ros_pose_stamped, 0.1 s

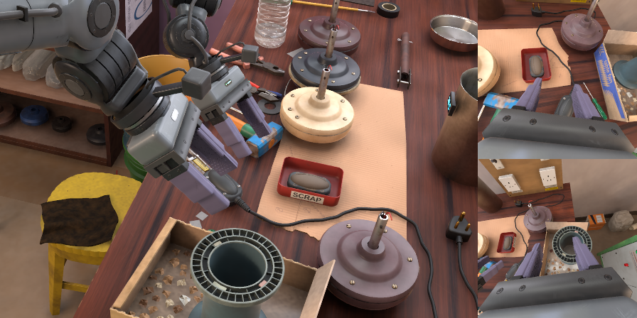R 544 -196 267, 70 6 -71, 9 -100 0, 60. L 542 79 117, 67 -22 -71, -31 -95 0, 60. Camera 642 -720 782, -11 74 -66, 97 23 9
right_pose: {position: {x: 0.5436, y: -0.1957, z: 0.2667}, orientation: {x: -0.923, y: -0.042, z: -0.381, w: 0.017}}
right_gripper: {position: 0.0595}
left_pose: {position: {x: 0.5424, y: 0.0786, z: 0.1171}, orientation: {x: 0.912, y: -0.145, z: 0.378, w: 0.061}}
left_gripper: {position: 0.0598}

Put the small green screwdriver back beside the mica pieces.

finished: true
